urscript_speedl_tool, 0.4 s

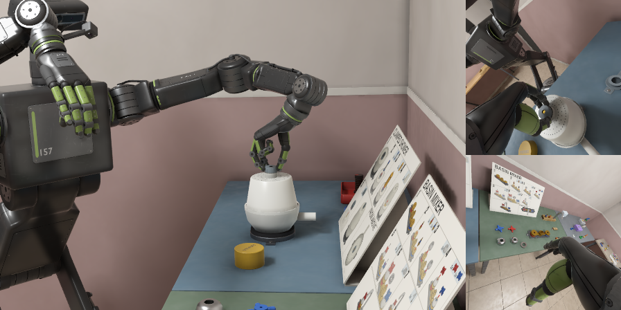R -297 211 1265, 0 100 0, 63 0 -78, 96, tips 15 -12 123, 21 106 124, 4 106 125, -13 107 122, -28 104 102. L 85 402 1682, -1 100 0, 92 1 -40, 21, tips 14 -30 124, 24 -65 125, 6 -68 125, -10 -43 56, -22 -42 51. Base. Camera 586, -1 22 98, 100 4 0

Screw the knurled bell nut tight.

speedl(in_tool([-0.001, -0.001, 0.000, 0.00, 0.00, 0.00]), a=5) # right
rq_move(0) # right
set_thumb([0.000, 0.000, 0.000]) # right
set_index([0.000, 0.000, 0.000]) # right
set_middle([0.000, 0.000, 0.000]) # right
set_ring([0.000, 0.000, 0.000]) # right
set_little([0.000, 0.000, 0.000]) # right
speedl(in_tool([0.001, -0.001, -0.001, -0.01, 0.00, 0.50]), a=5) # left
rq_move(239) # left
set_thumb([0.002, 0.001, 0.000]) # left
set_index([0.000, -0.003, 0.000]) # left
set_middle([0.000, 0.000, 0.000]) # left
set_ring([0.000, 0.000, 0.000]) # left
set_little([0.000, 0.000, 0.000]) # left
set_base([0.000, 0.000, 0.000])
